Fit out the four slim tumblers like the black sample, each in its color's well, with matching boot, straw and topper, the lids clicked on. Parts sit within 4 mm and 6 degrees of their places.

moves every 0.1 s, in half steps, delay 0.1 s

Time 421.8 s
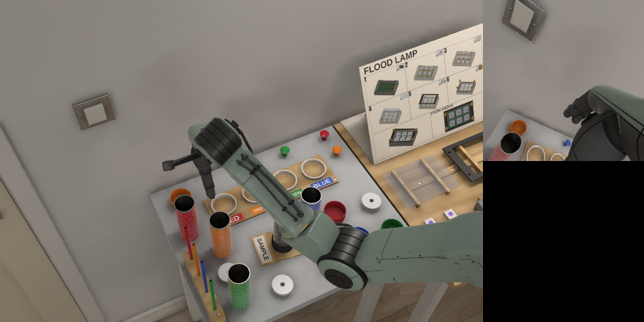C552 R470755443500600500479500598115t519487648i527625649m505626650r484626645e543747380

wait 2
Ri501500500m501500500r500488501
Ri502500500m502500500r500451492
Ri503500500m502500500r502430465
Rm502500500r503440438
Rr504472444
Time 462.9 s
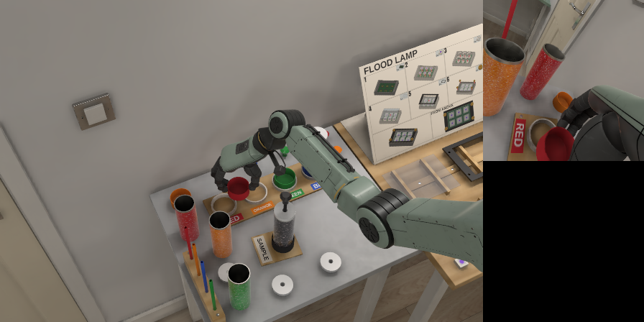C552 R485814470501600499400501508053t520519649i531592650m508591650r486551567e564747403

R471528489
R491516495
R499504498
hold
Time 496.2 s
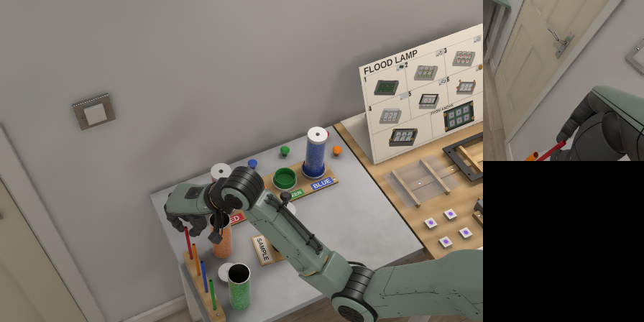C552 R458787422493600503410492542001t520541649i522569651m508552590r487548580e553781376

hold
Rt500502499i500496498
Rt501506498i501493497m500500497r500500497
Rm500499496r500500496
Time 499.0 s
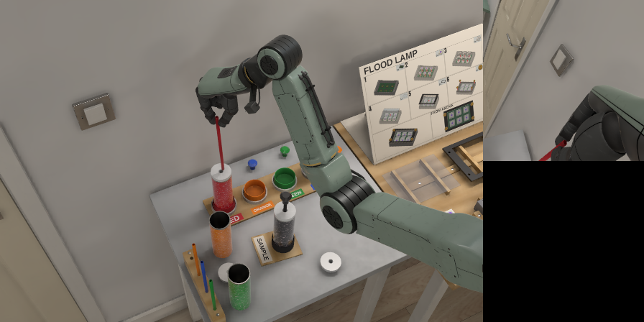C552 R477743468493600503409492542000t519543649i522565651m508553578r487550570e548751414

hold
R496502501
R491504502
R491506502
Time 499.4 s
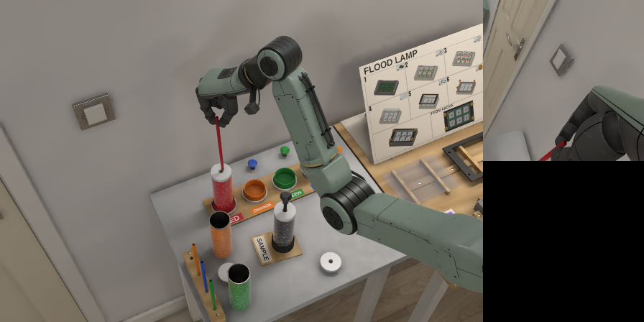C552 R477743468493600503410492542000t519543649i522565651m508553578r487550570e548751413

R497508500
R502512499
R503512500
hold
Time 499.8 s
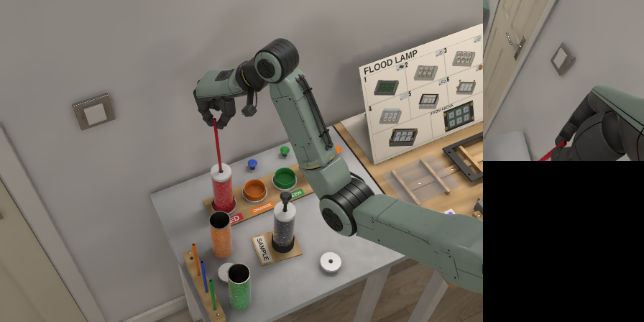C552 R476745468493600503410492542000t519543649i522565651m508553578r487550570e548752413

hold
hold
R500514500
R500532500
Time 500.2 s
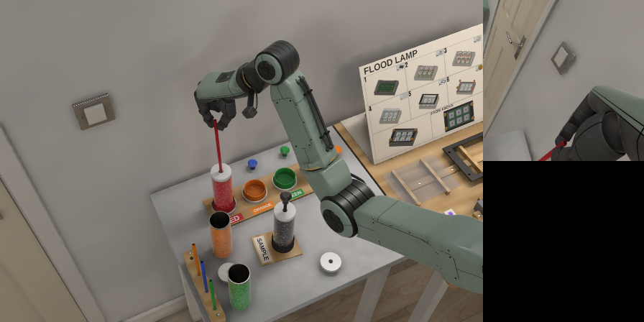C552 R476746468493600503410492542000t519543649i522565651m508553578r487550570e548753412

R502550499
R503562500
R503574500500500503500
R503582500
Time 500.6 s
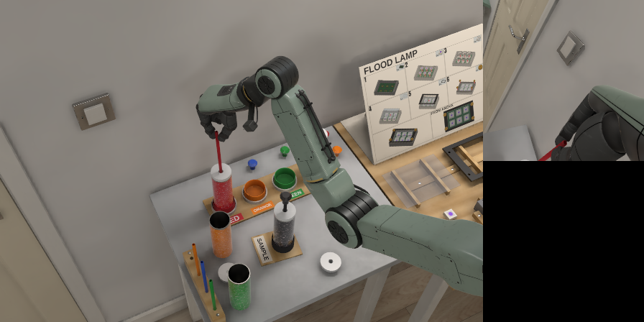C552 R476758468493600503410492542000t519543649i522565651m508553578r487550570e551758409

R504582499
R503574500501500502500
R500564500
R500552500
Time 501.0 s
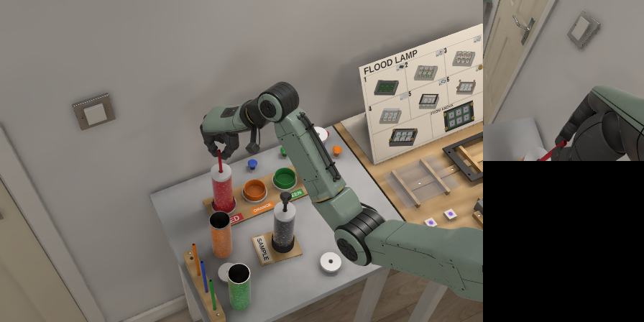C552 R477775468491600503410491542000t519543649i522565651m508553578r487550570e556767404

R502536499
R502524499
R500512500
hold
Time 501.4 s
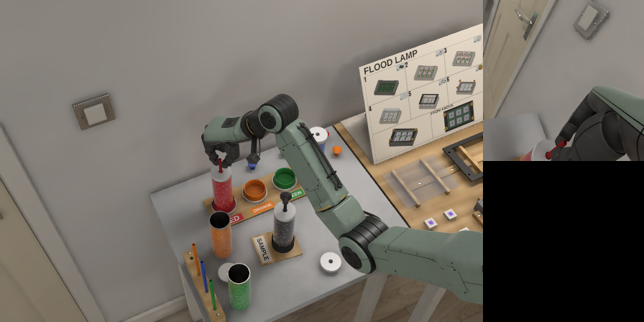C552 R477782468491600503410491542000t519543649i522565651m508553578r487550570e558771401

hold
Rt501505499i501494498
Rt500502499i500498499
Rt500499500i500501500
hold
Rt500499500i500501500
Rt500499500i500501500
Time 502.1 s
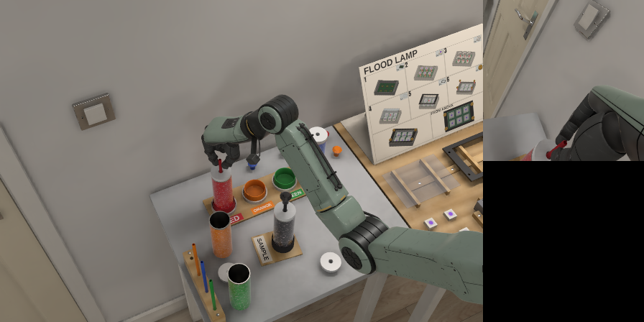C552 R477783468491600503410491542000t519542649i522567651m508553578r487550570e559771401

Rt500497500i499503500
Rt500494500i499508500m500500502r500499503
Rt501491500i499511499m500498505r500499506
Rt501491500i499511499m500499509r500499507
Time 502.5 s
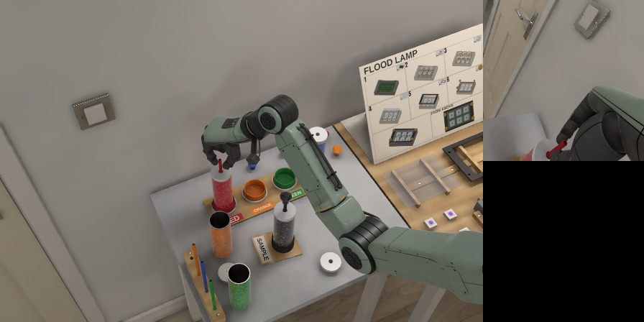C552 R477783468491600503410491542006t519537649i521571651m508553579r487550571e559771401

Rm500500507r500499506
Rt500499500r500499504
Rm500501503
hold
R500496500r500500501
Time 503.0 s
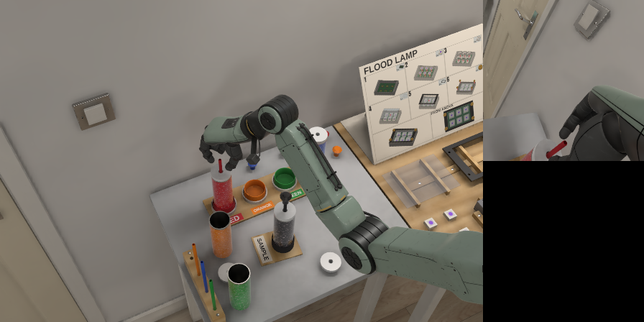C552 R477783468491600503410491542016t520531649i520581650m508552588r487548579e559771401

R500474500
R500452497
R498456478
R494472454
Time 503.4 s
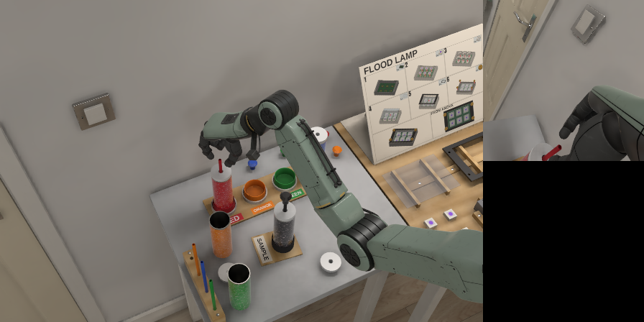C552 R477777468491600503410490542016t520532649i520581650m508553589r487548580e557769402

R488486423
R482490400
R485494390
R486492389
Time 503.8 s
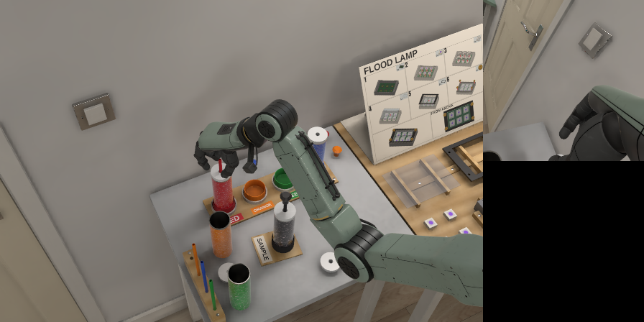C552 R474773453491600504410490542016t520532649i520581650m508553589r487548580e556773395

R489494389
R492498389
R492508389498500497500
R487516390
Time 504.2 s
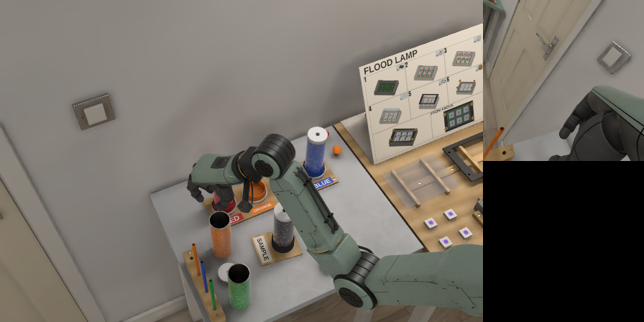C552 R472772428491599504410490542016t520532649i520581650m508553589r487548580e555779382

R484522393499498496500
R486524401
R490522429
R493520459
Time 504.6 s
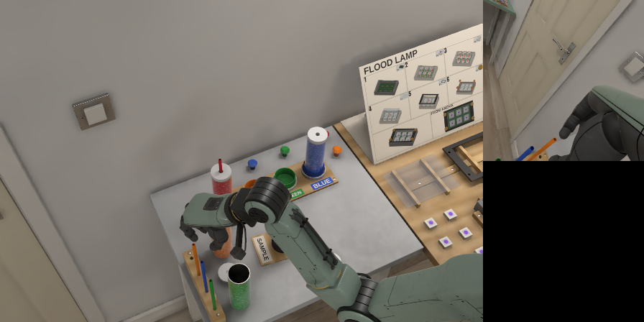C552 R469776405493600504410492542016t520532649i520581650m508553589r487548580e556784369

R496512482
R499504496
hold
hold
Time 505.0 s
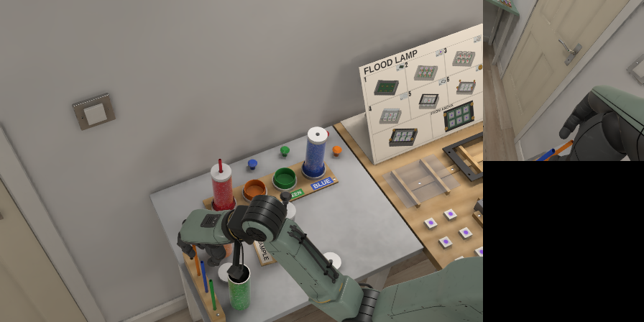C552 R468779399493600503409492542016t520532649i520581650m508553589r487548580e557786366

R500510500t500503500i500499500
R501522502t500506500i500496500
R501530502
R500534500t499505500i500496500
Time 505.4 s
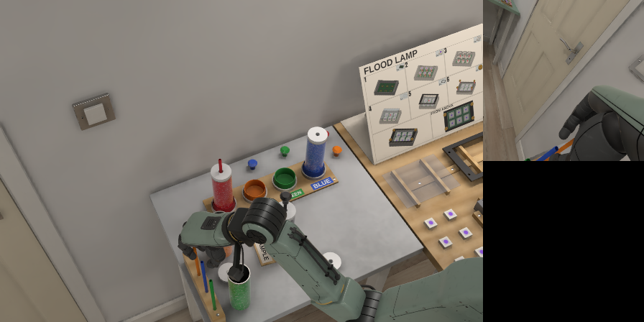C552 R468782399493600503409493542011t520535649i521579650m508553589r487548580e558786366

R500530500t500505500i501496500
R502522499t500505500i501496500
Rt500505500i500496500
R500502500t500505500i500496500
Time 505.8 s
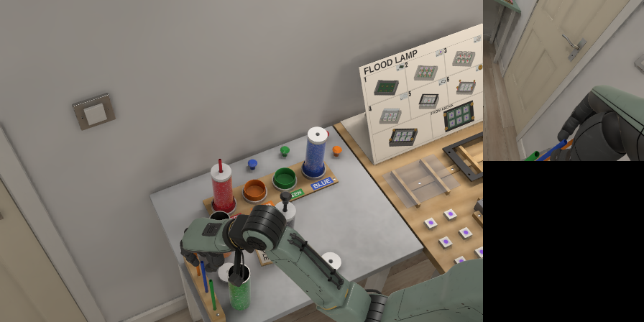C552 R468787399493600503409493542004t520541649i521574650m508553589r487548580e562788364

Rt500505500i500496500
Rt500505500i501495500
Rt500505500i501495500
Rt500503499i500498499
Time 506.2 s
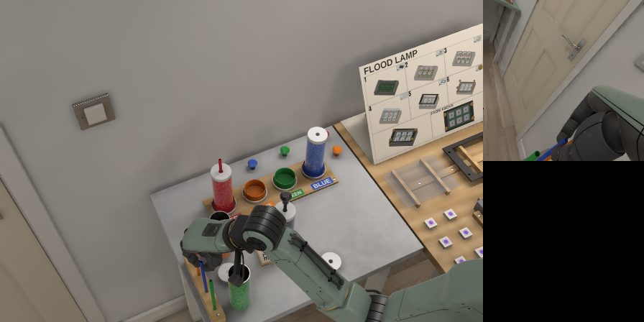C552 R468788399493600503409492542000t520546649i522570651m508553589r487548580e562789364

Rt501506497i501494497m500500497r500501497
Rm500499496r500500496
R500496500t500508498i501493498
R500466500m500500496r500500497
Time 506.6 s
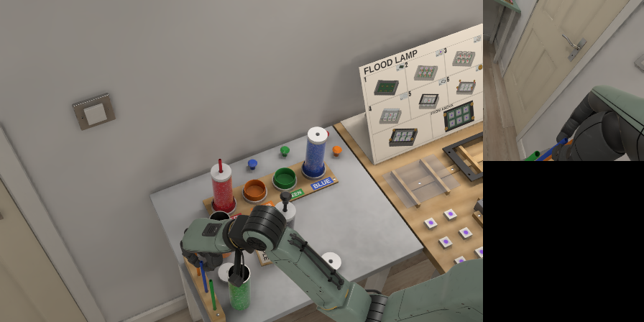C552 R468788399493600503409492542000t520547648i522569650m508552586r487549577e562789364

R500434500m500500496r500500497
R500422500t501507498m500500496r500500497
R502430503m500500496r500501497
R516450513500502500500
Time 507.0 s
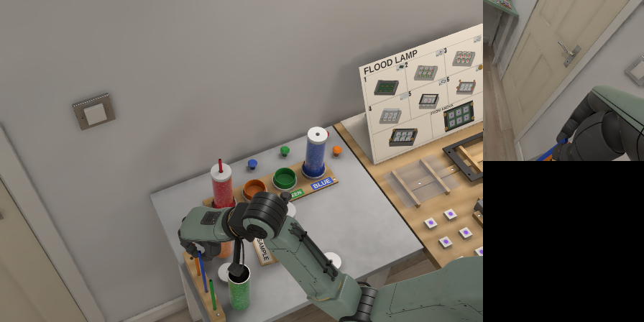C552 R468774399493600503409492542000t519547649i521570650m508552582r487549573e556785367

R531472529m500501497r500501497
R552488553500502500500
R567498572499504498500r500501498
R568500584499504498500
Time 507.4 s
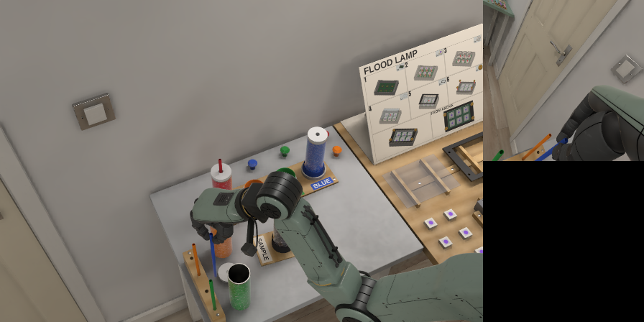C552 R477769408493600504410492543000t519547649i521570650m508553578r487550570e554783372

R562498589500504500500
R555496592500506500500
R544492595502506499500
R534484598502506499500
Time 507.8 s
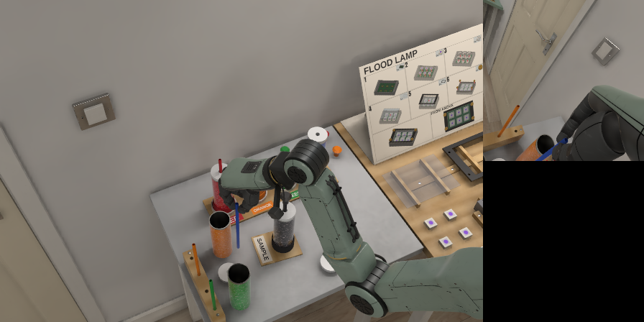C552 R490768428493600503412492547000t519547649i521570650m508553578r487551569e561783381

R528478603500506500500
R520472604500506500500
R516470602502506499500
R515466600502506499500
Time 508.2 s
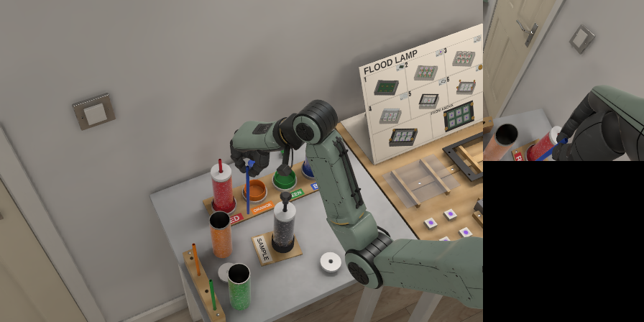C552 R495763450493600503414492550000t519547649i521570650m508553578r487551569e562777395

R517462599501506502500
R523460597501506502500
R532458592503506500500
R544458585503506500500
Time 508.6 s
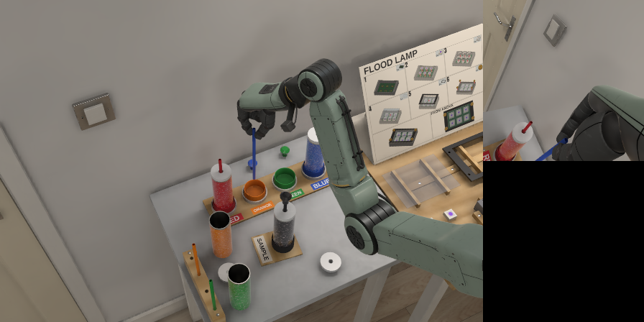C552 R500755472494600503416493554000t519547649i521570650m508553578r487551569e562766409

R559460578
R573462567501504502500
R583466557
R591470545502504499500
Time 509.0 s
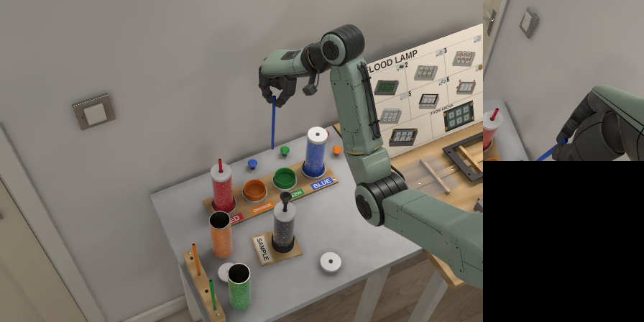C552 R514746489493600504418492556000t519547649i521570650m508553578r487551569e568757421

R595474537
R595480530
R590488524500500500500
R565500515
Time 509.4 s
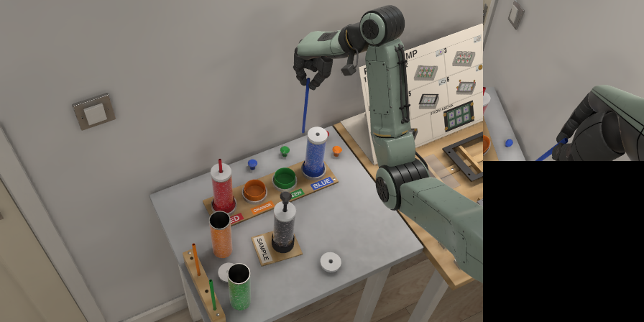C552 R535741496494600505418492557000t519547649i521570650m508553578r487551569e579754428

R536510507
R513510500
hold
hold
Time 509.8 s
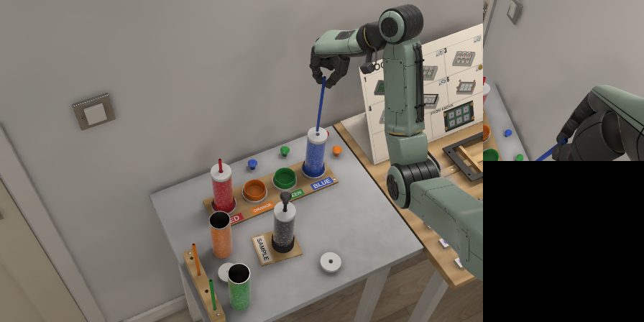C552 R542742498493600505418492557000t519547649i521570650m508553578r487551569e585754429

hold
R502502499
R503506498
R502508496
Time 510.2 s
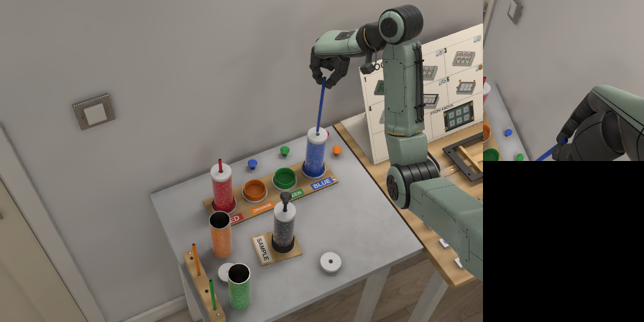C552 R542743498494600505418492557000t519547649i521570650m508553578r487551569e585755429

R500508497
R500510500
R500512500
R500508500t502507498
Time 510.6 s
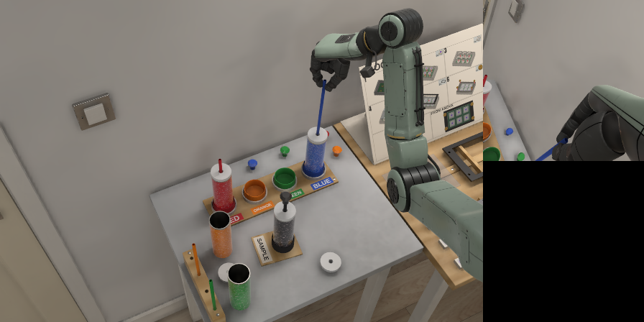C552 R542745497494600505418492557000t519547649i521570650m508553578r487551569e585756428

hold
hold
R500516500
R500532500
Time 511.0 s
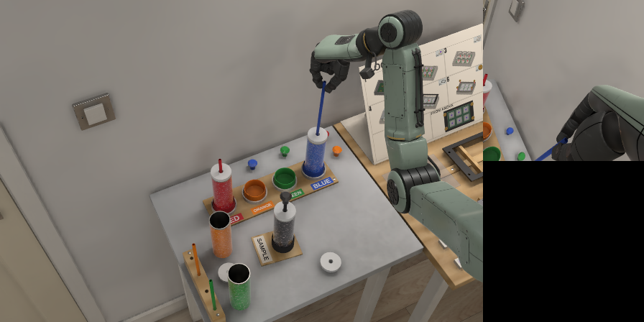C552 R542746497494600505418492557000t520547649i521570650m508553578r487551569e585757428

R500550500
R500562500
R500576500
R500580500
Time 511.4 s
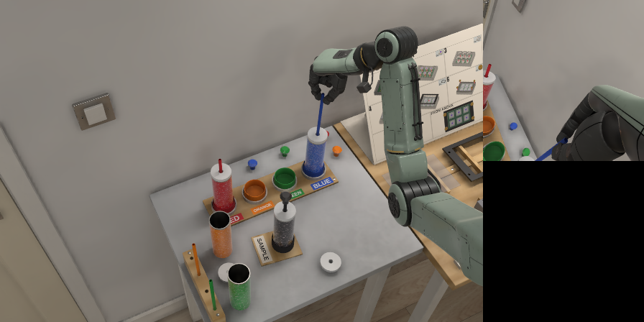C552 R542758497494600505418492557000t520547649i521570650m508553578r487551569e586763423

R500580500499500498500
R500574500
R500564500
R500552500501500502500
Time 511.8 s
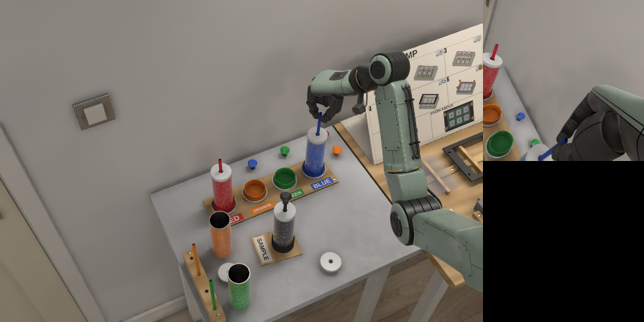C552 R542775497494600504418493557000t520547649i521570650m508553578r487551569e588771416

R502536499
R502524499
R500512500
hold
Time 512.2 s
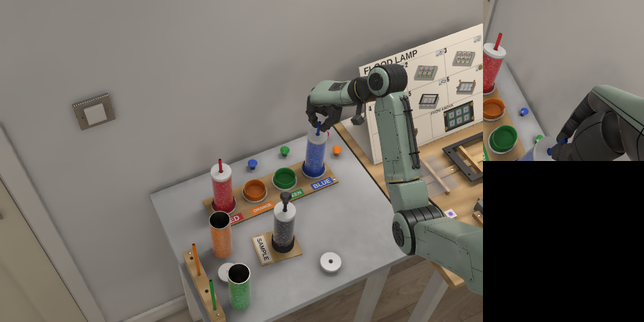C552 R542783497494600504418493557000t520547649i521570650m508553578r487551569e589774412

hold
Rt501505499i501495499
Rt500502500i500498500
Rt500499500i500501500
hold
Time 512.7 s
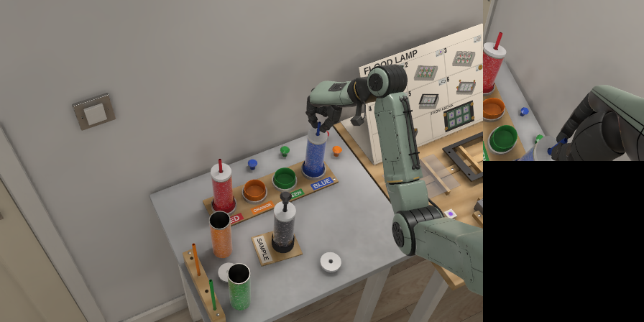C552 R542783497494600504418493557000t520547649i521570651m508553578r487551569e589774411

Rt500499499i500501499
Rt500499500i500501500
Rt500497500i499503500
Rt500492500i499507500m500500502r500499503
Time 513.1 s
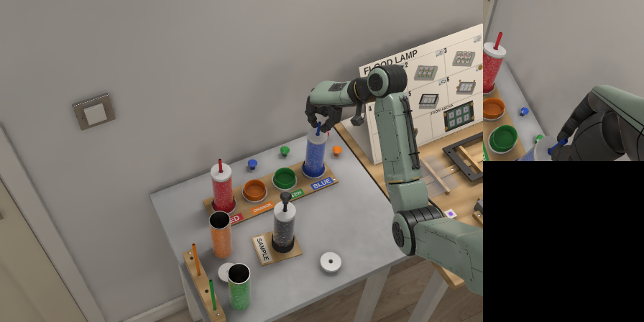C552 R542783497494600504418493557000t520545649i521572650m508553578r487551569e589774411

Rt500489500i499509500m500498505r500499506
Rt500487500i499511500m500497506r500498507
Rt500488500i499511500m500498505r500499506
Rt500488500i499511500m500500503r500499504
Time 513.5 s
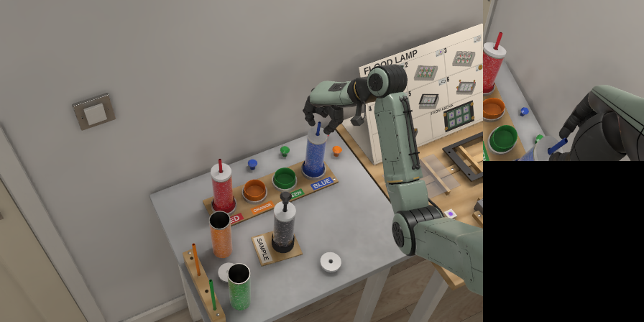C552 R542783497494600504418493557015t520533649i520582650m508551584r487549576e589774411

Rt500491500m500500503r500500503
Rm499502504
Ri500500499
Ri500499500
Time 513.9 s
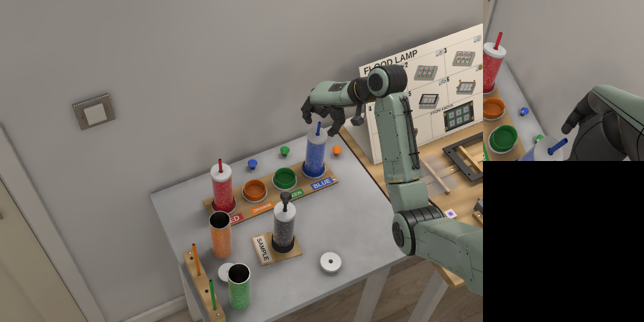C552 R542783497494600504418493557030t519523649i519591650m508552588r487549579e589774411

hold
Rm500500501
R500496500
R500474500
R497454500
R485466494502498499500
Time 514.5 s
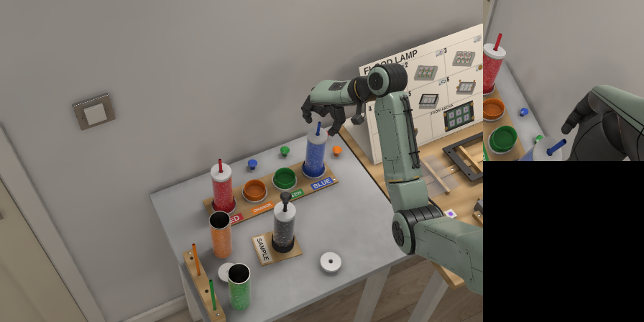C552 R542780497494600504418493557030t520522649i519591650m508552589r487549579e589774412

R468494485503492498500
R441524477509486495500
R422544475513482494500
R417560481515478493500
